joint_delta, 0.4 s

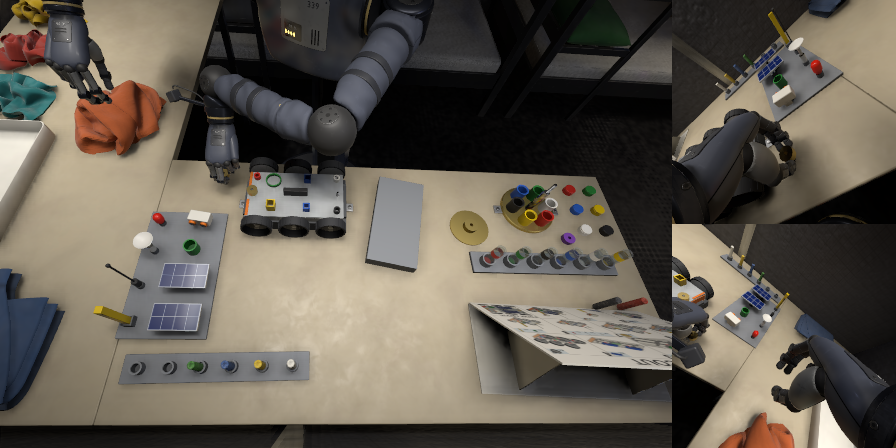R joints 97 77 -79 119 89 -70 19, 482 -291 243, 0 1 -100, 91 42 0, 25, tips 15 27 124, 24 67 125, 6 67 125, -10 40 66, -21 39 59. L joints 80 -1 -99 100 49 -105 124, 449 -76 45, 0 0 -100, -92 -40 0, 19, tips 15 -29 124, 24 -63 126, 6 -64 125, -10 -41 57, -22 -41 51. Torso joints 700. Base. Camera 806 360 744, -44 -14 -89, -41 91 6

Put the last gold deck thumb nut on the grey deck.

R514502481501500507500499t500500500i500500500m500500500r500500500l500500500 L662561477583699489645485t501490498i499507498m500503499r500498499l501501500 T502 B500500500
